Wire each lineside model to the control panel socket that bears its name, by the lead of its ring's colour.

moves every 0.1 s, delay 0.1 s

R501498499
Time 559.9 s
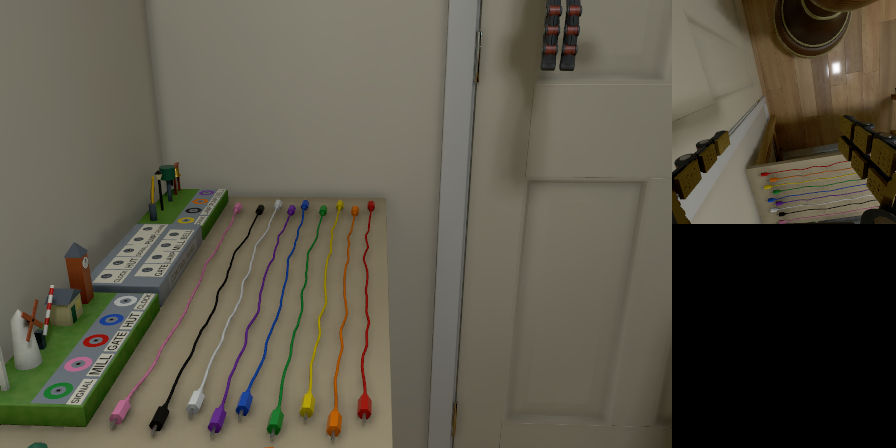C521 R578539512500600500480500402132e645408459

B502500500
B507499500
B514498500
R499500500 B521497500
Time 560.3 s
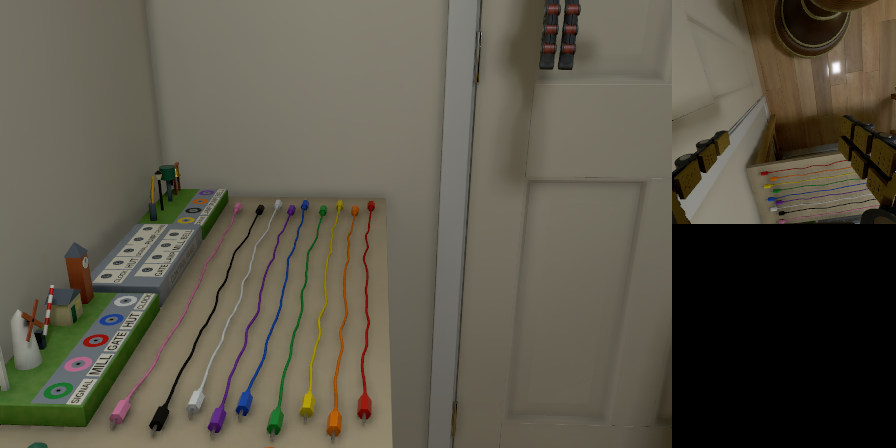C521 R577538512499600500480500402132e644408460

B527496500
B533495500
B537494500
B541494500
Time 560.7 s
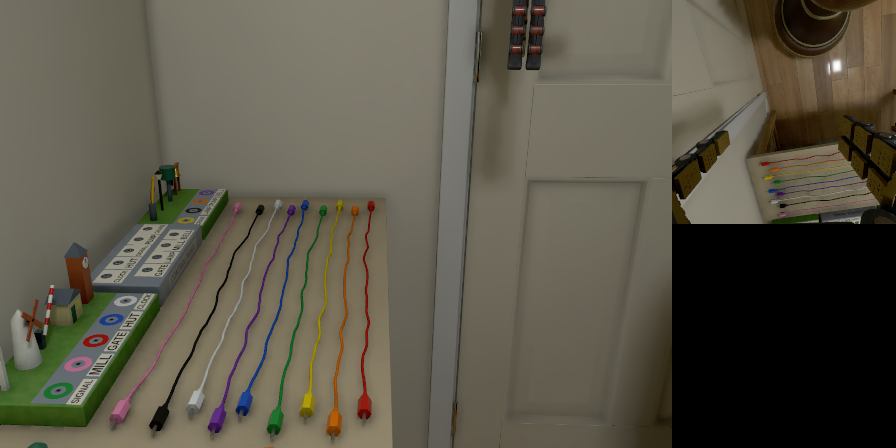C521 R565539516500600500480500402132e633408464

B544494500
B545494500
B545494500
B544494500
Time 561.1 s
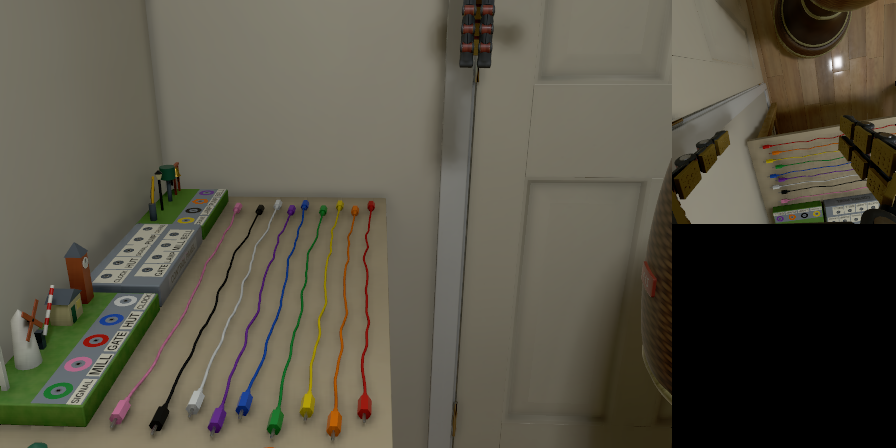C521 R548539522500600500480500402132e617408469

B542494500
B538494500
B534495500
B529496500
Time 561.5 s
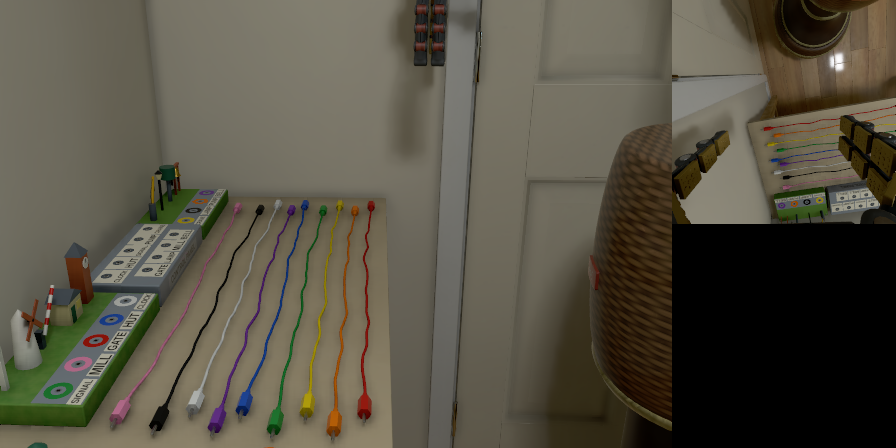C521 R533539528500600500480500402132e601408475

B522497500
B515498500
B508499500
hold
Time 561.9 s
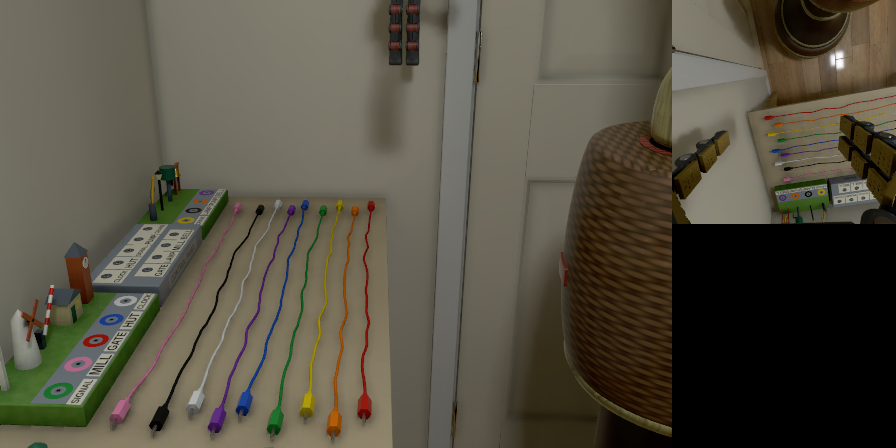C521 R525539531500600500480500402132e592408478

hold
hold
hold
R498500500500500500460
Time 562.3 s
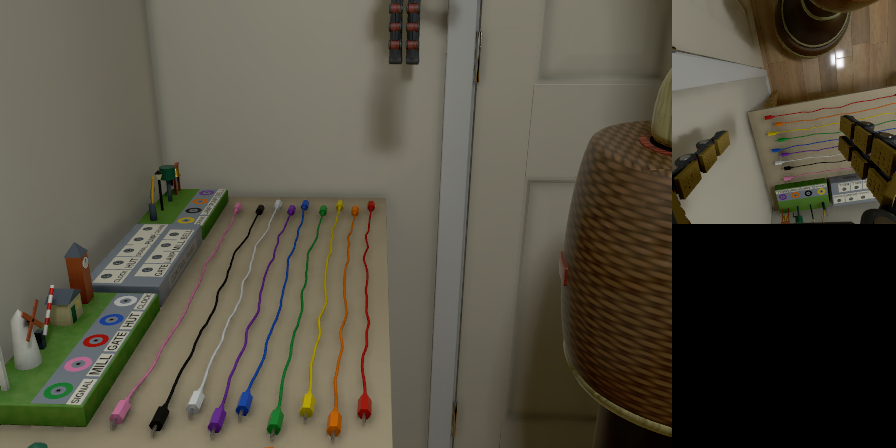C521 R525539531500600500480500402132e591408478

R489505503500502500460
R478511506500505500460
R465519509500512501500
R457523511501520502500
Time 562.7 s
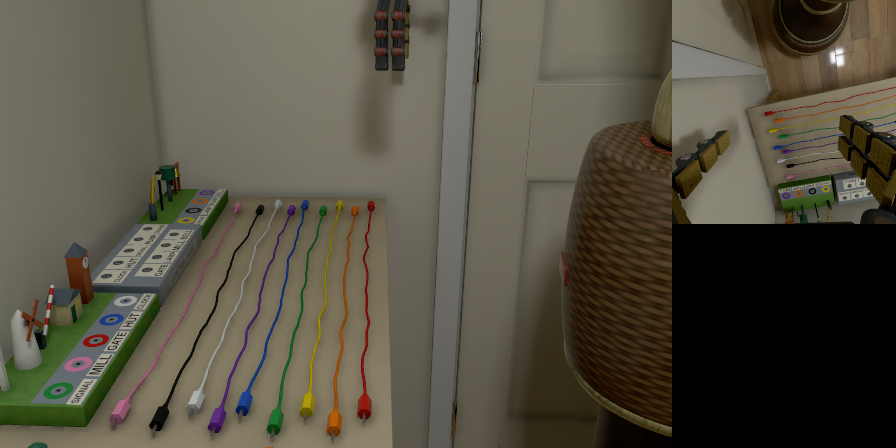C521 R519542532500600499475500403129e587410481

R458522511501526502460
R464519509502528502460
R468516508502528503460
R469516508502528503460
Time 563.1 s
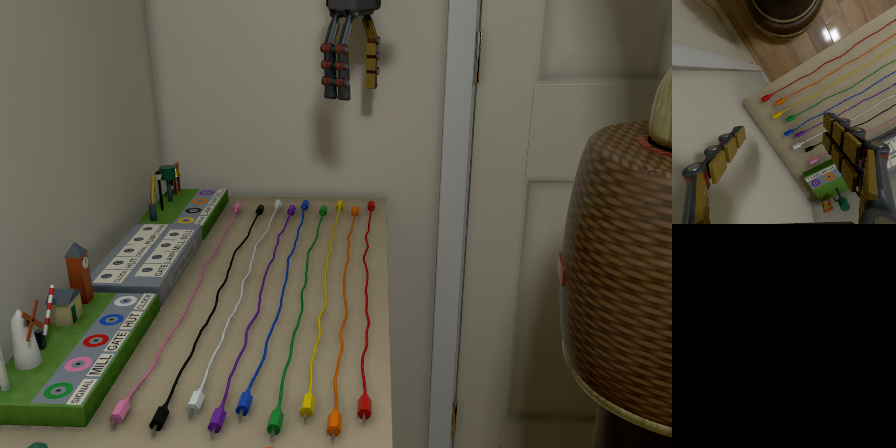C521 R502552537499600501442500418096e573418488

R467516509502528503460
R467517509502528502460
R466517508502528502460
R467517508502528502460
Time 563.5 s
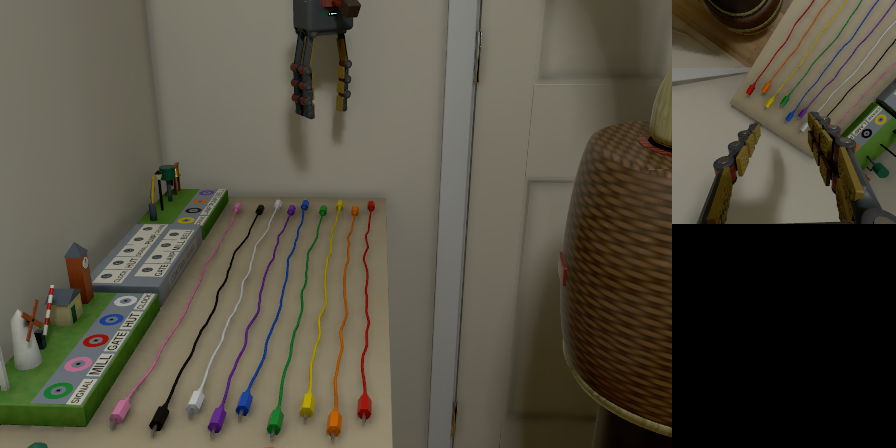C521 R488559541498600504415500447059e562425493

R468517508502528501467
R469519508503528501500
R468527508503528501500
R471536507502527501500
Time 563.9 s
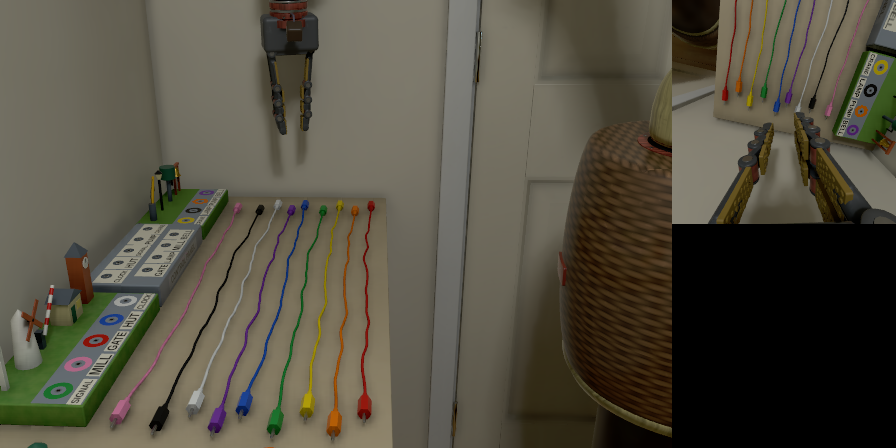C521 R474567544500600507401501485023e550435496

R480544505502520501500
R489547502501511501500
R498540500501505501500
R501529499
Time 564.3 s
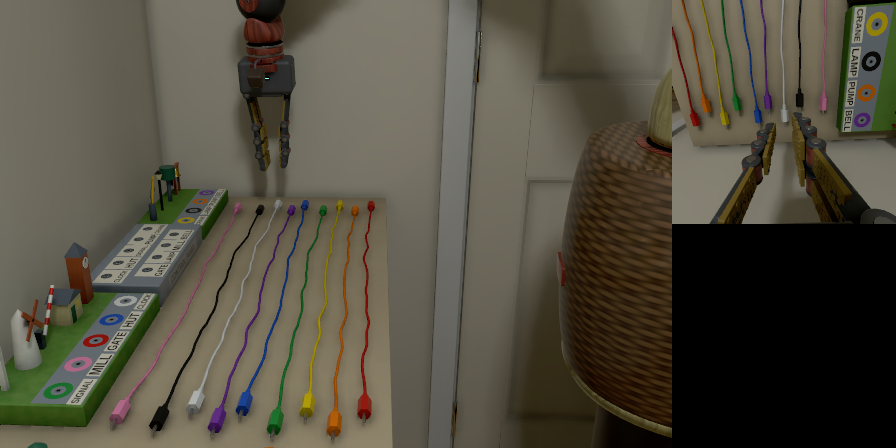C521 R466586546502600508400501509021e539450500

R502514499
hold
hold
hold
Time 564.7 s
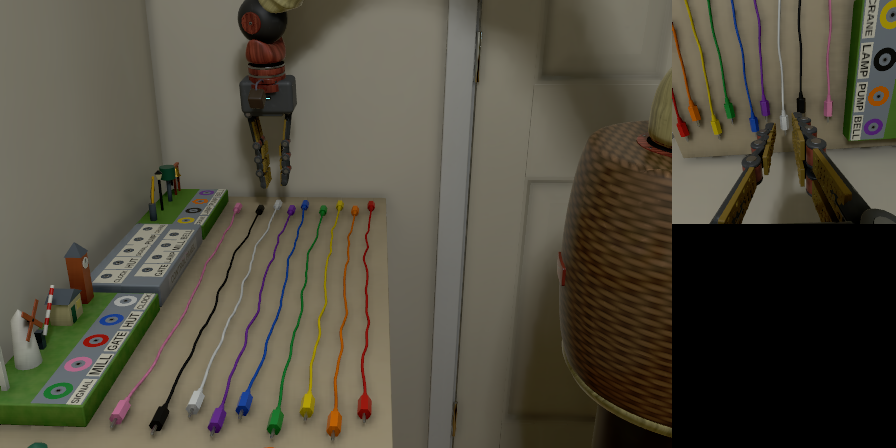C521 R466592546501600509401501510021e536455502

hold
hold
R501497499
R501496498
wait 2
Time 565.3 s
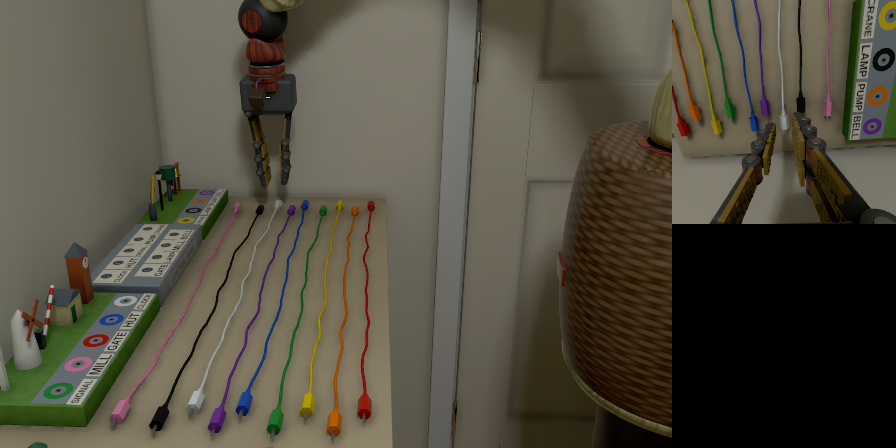C521 R466591546501600509401500510021e536455502

hold
R501499499500498500497
R502499498500496500500
R502501498500496501500
R501502498
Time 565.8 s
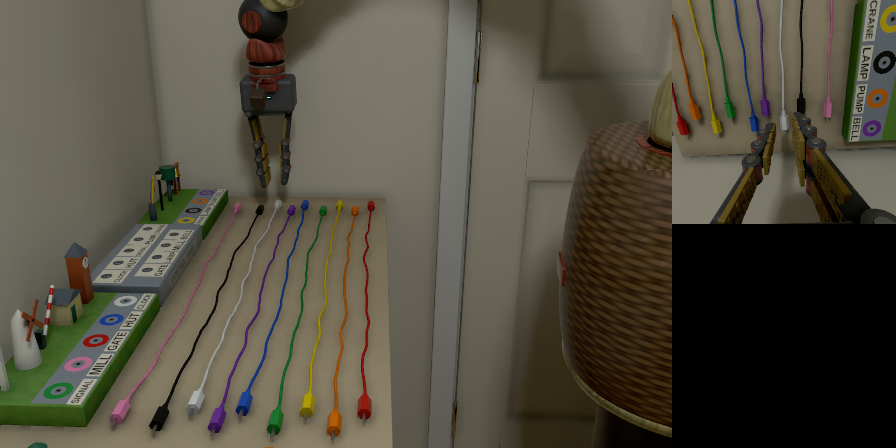C521 R467592546501600509400501507021e537454501

R501504499500499500500
R501504499
R501504499
R501504499
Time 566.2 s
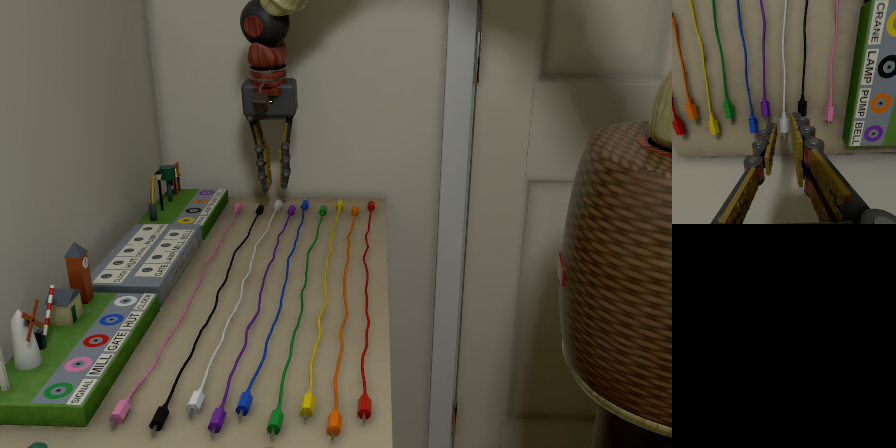C521 R467594546501600509400500505018e536455502

R501504499
R501504499
R501504499
R501504499
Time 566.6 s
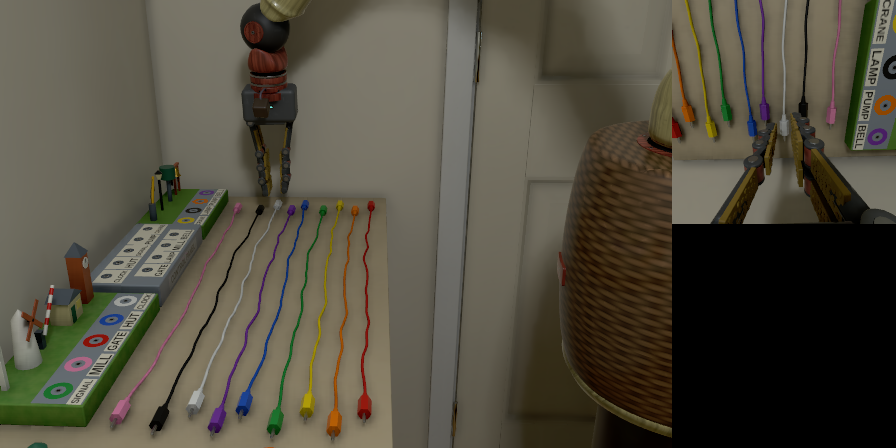C521 R467596546501600509400500505018e536457502

R501504499
R501503499
R501504499
R501503499
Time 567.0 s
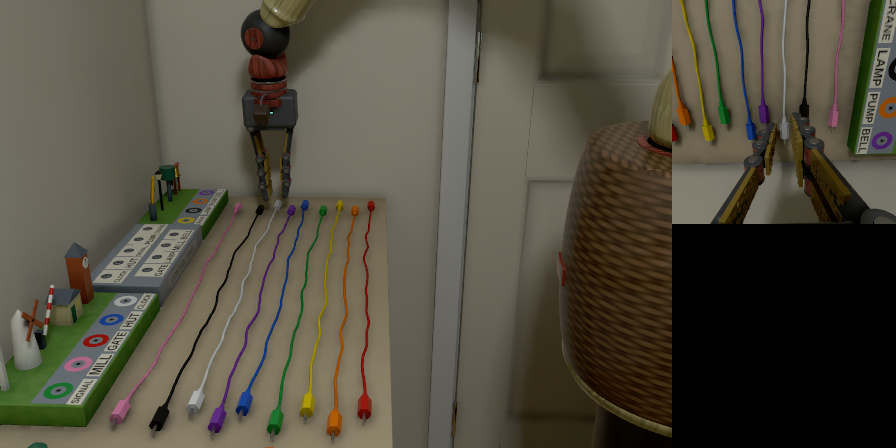C521 R467598546501600509400500505018e535458502

R501504499
R500503499
R501504499
R501504499
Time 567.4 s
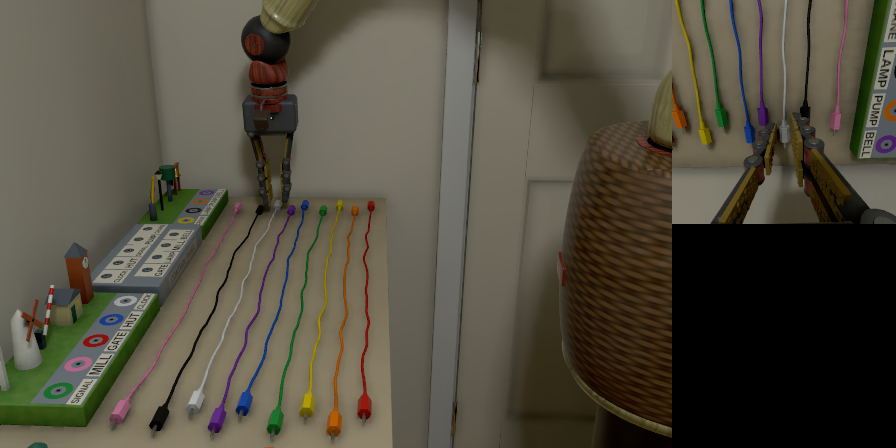C521 R467601546501600509400500505018e534460503

R501504499
R501504499
R501504499
R501504499
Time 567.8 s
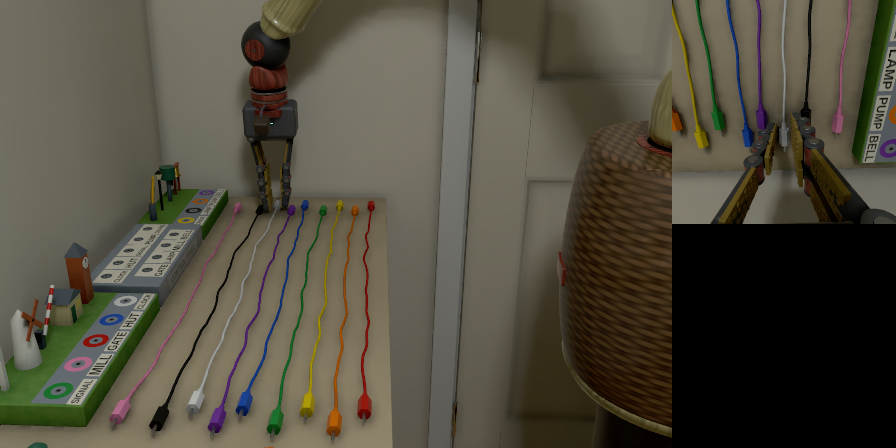C521 R467603546501600509400500505018e534461503

R500503499
R501503499
R501498499
hold
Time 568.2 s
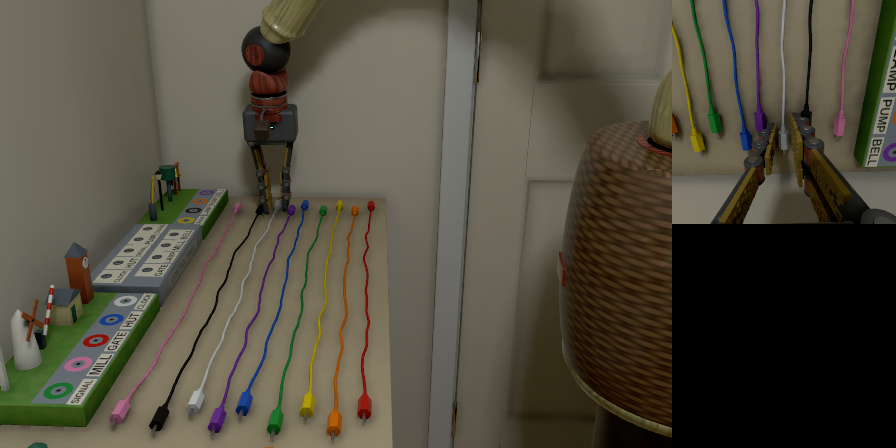C521 R466605546500600509400500505018e533463503

hold
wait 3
R501498499500500500482
hold
hold
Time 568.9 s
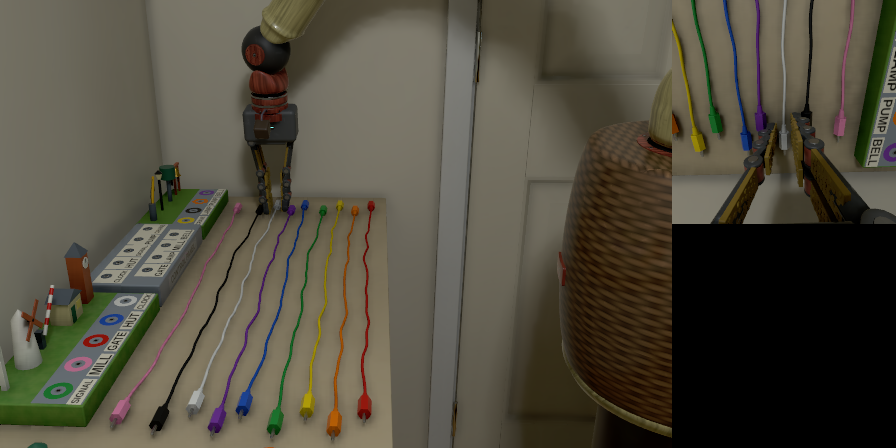C521 R467605546501600509400500505018e533463503

hold
hold
hold
hold
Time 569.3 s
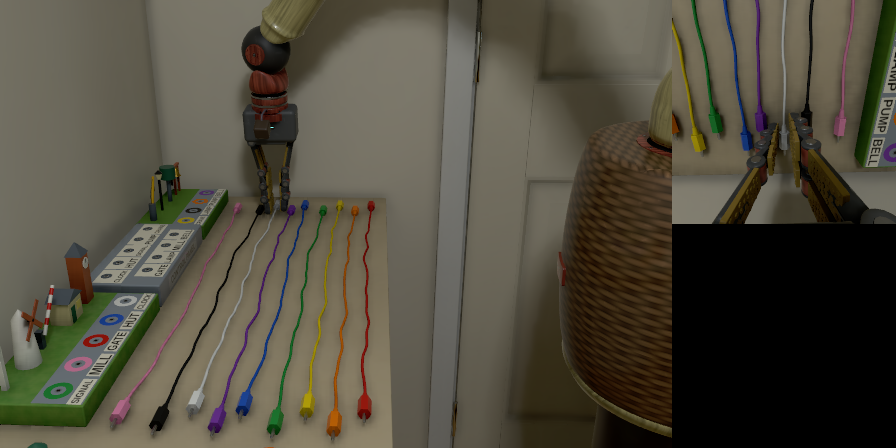C521 R467605546501600509400500505013e533463503

hold
R501496499
R501485496
R499471490500501500500
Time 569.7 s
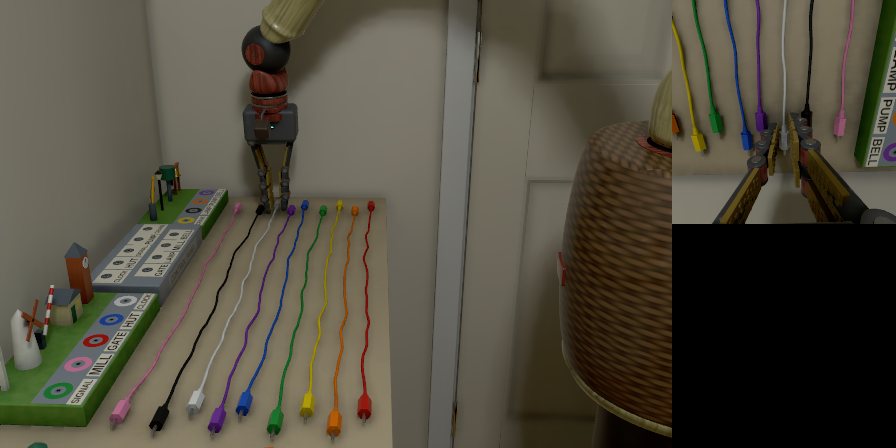C521 R467604546501600509400500505013e533462503

R493457477496504501500
R487452464491507501500
R481457457485511501500
R479468455480515503500
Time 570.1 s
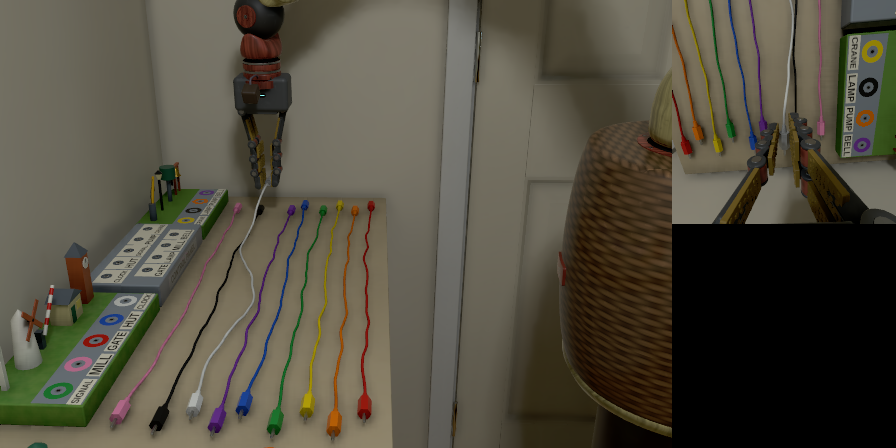C521 R463588535499600501401499512013e536453499

R480477458477518505500
R483482462476518507500
R484482464476518509500
R485484464477518510500
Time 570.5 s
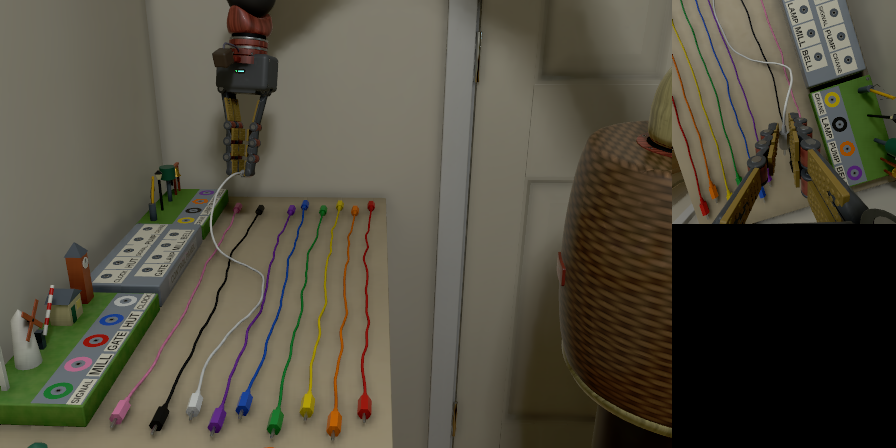C521 R455579519489596473406500535013e537450498

R485485462478519511500
R485487461479519512500
R485488461480519514500
R485489460481518515500
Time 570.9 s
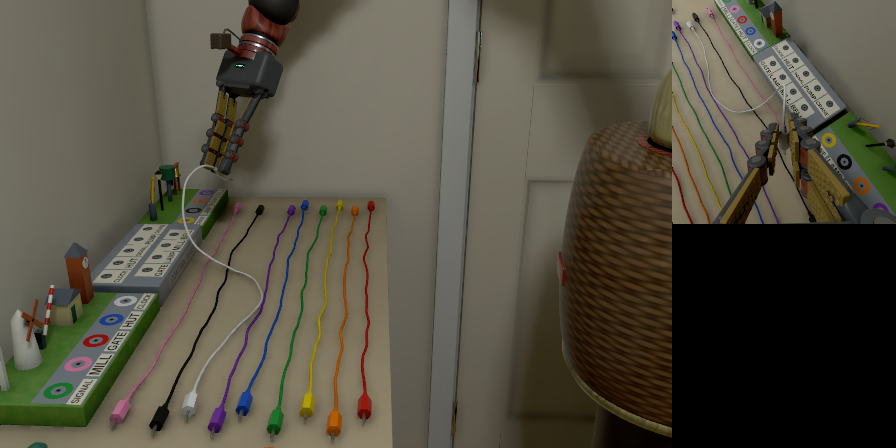C521 R448573504466581452419500558013e541448499

R485491460482518517500
R485491459483518518500
R485493458484519519500
R484494458485519519500
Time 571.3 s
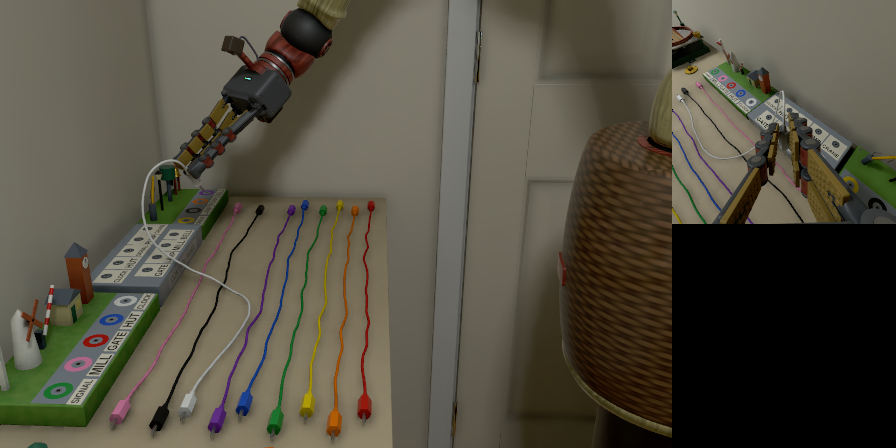C521 R442570488437557447436500577013e544448495

R482496458486518520500
R478499457488518521500
R468506459490518520500
R461515462493516518500
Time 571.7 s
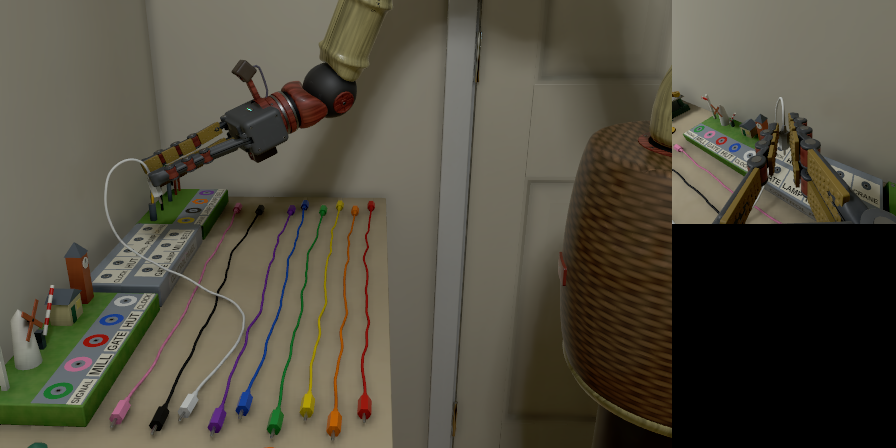C521 R433568471413528459457500590013e542456485

R465529473495511513500
R475540485497507508500
R487539495
R495530499
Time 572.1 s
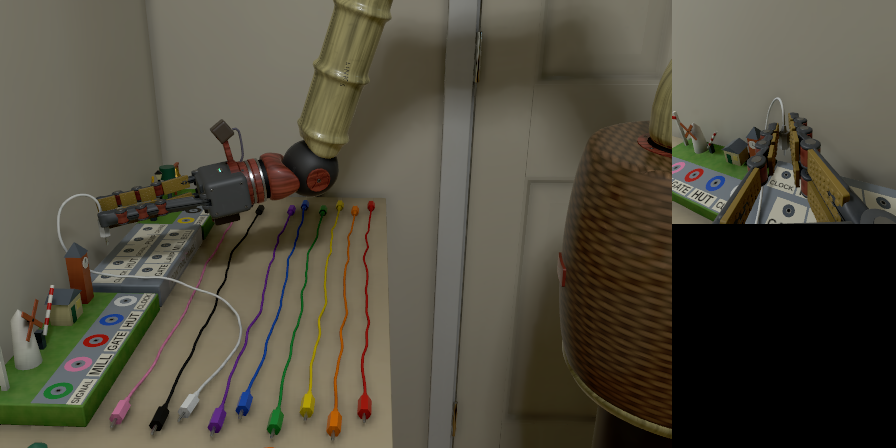C521 R419581461405511470469500595013e531476474

R500516500
R501505500
hold
hold
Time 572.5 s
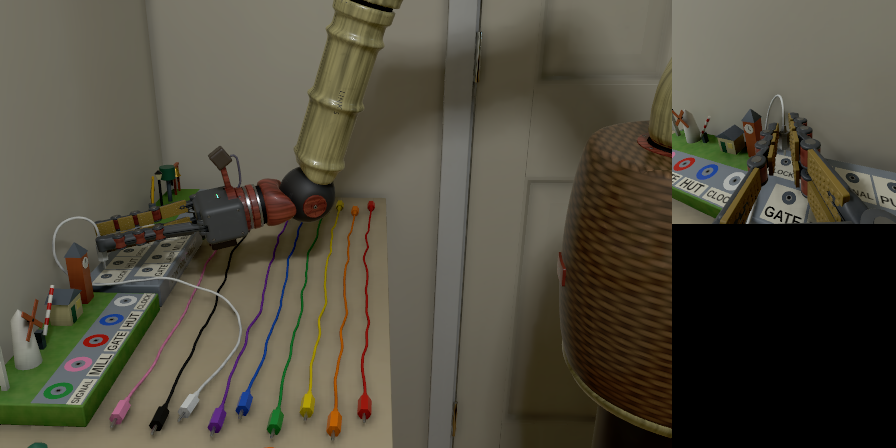C521 R419587460405511470470500595013e528485474

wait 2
R501499502
hold
R502498502
hold
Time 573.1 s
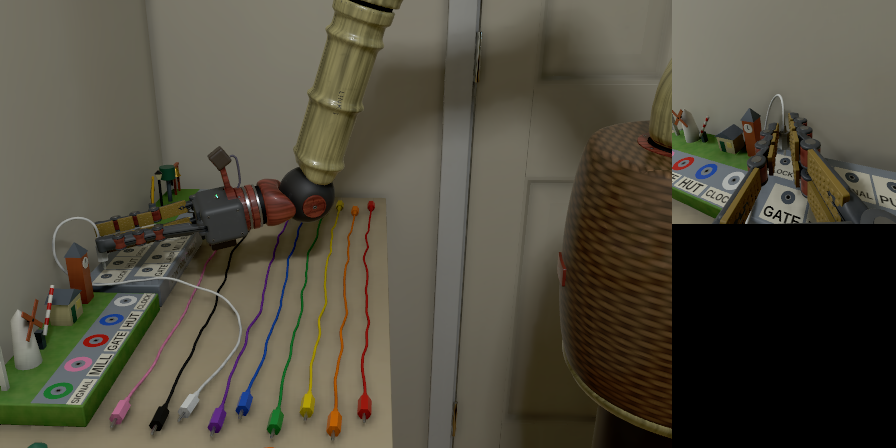C521 R419588461405511470470500595013e527485474

hold
R501498501
hold
R501498500
R501499500
R501501500
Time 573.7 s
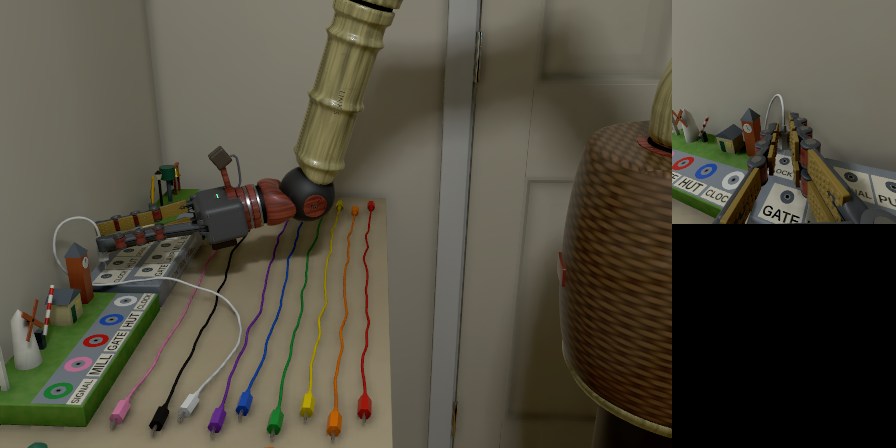C521 R419588461405511470470500595013e528485474

R502502500
R502503500
R502503500
R501503501
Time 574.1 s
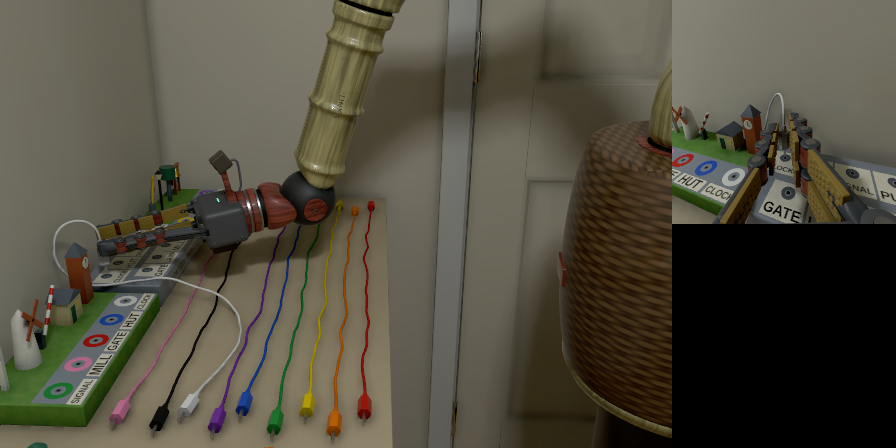C521 R419589461405511470470500595013e527486474

R501503501
R501503501
R502503501
R502504500
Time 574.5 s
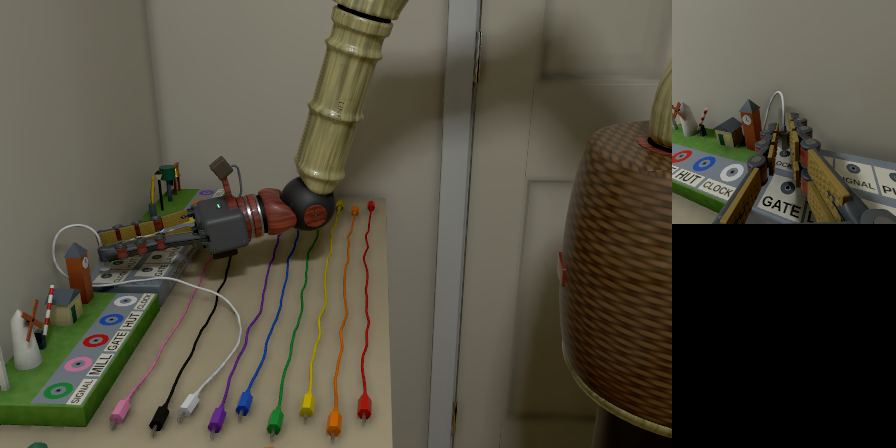C521 R419591461405510470470500595013e527488474

R502505500
R503506500
R504506500
R505507500
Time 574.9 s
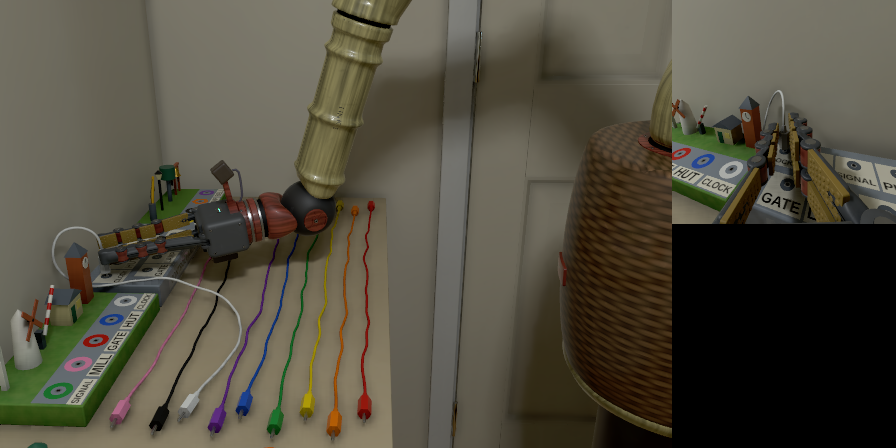C521 R419592461405510470470500595013e526490474

R505508500
R506510500
R506511500
R507513500
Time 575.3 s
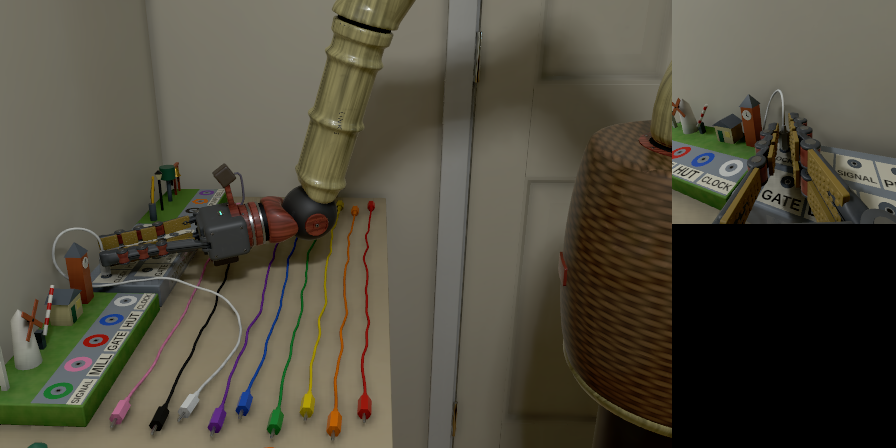C521 R419593461405508470470500595013e526491474

R507514500
R507512500
R507513500
R508515500
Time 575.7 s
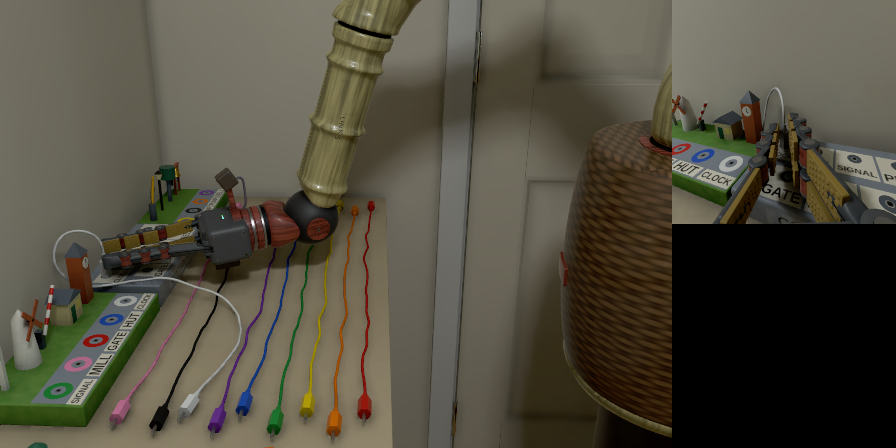C521 R420594461405507470470500595011e526493474

R508516500
hold
hold
hold
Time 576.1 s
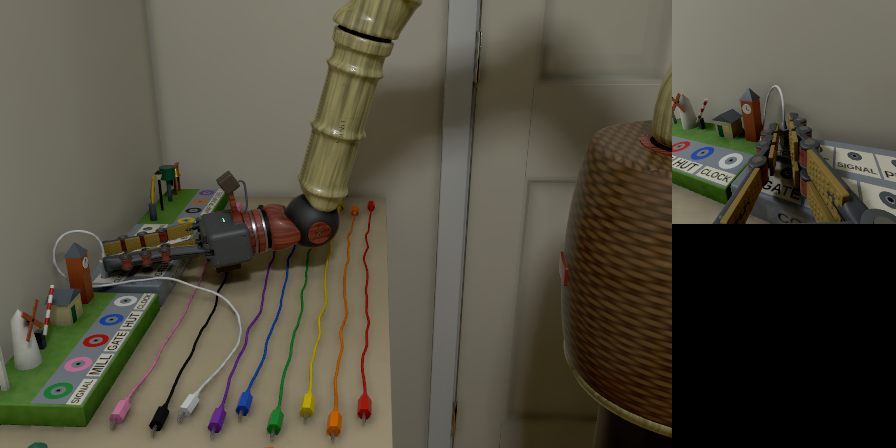C521 R420595461405507470470499595011e525494474

R501498501500500500500
hold
hold
hold
R502497501
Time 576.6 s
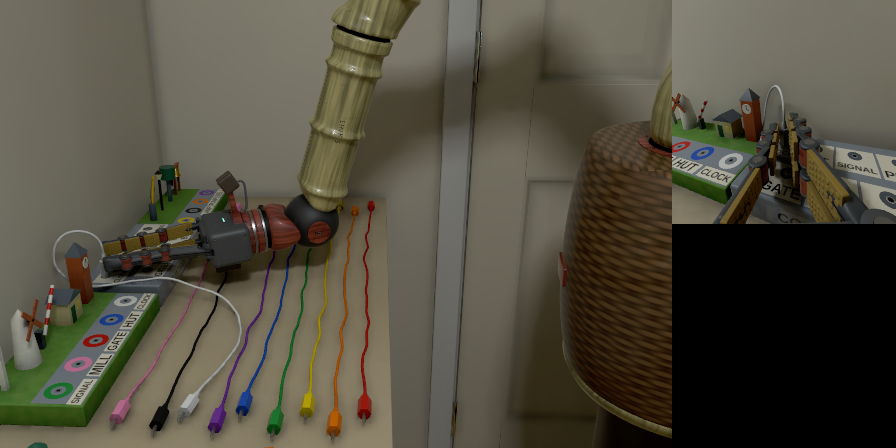C521 R420595461405507470470500595011e526494474

hold
hold
hold
hold
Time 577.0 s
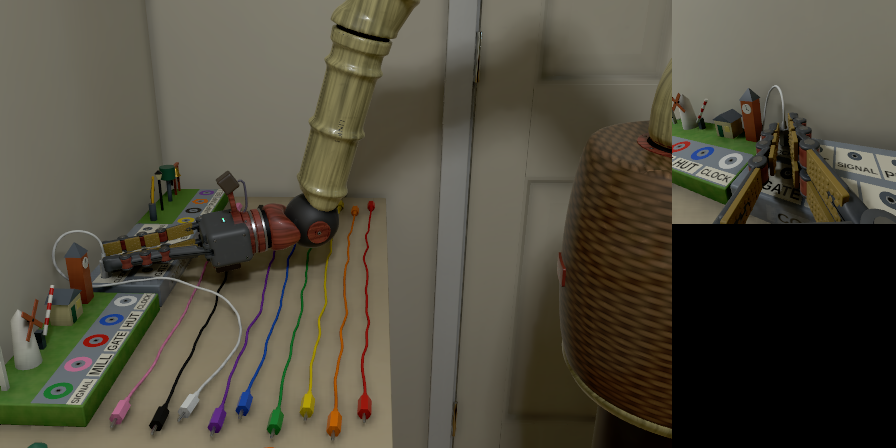C521 R420595461405507470470499595011e526493474

hold
hold
hold
hold
R502497501500500500510
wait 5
